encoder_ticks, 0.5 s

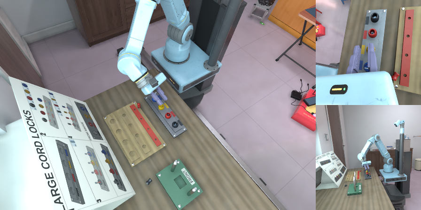R joints -17 25 10 114 51 65 35, 422 341 60, -22 80 -56, 96 26 -1, 18. Torso joints 277. Base. Camera 682 671 695, -32 -43 -85, -83 55 4
1856,2327,2164,3343,2625,2792,2442,18,277,0,0,2048

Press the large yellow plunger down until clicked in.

1851,2331,2166,3361,2643,2771,2428,18,277,0,0,2048
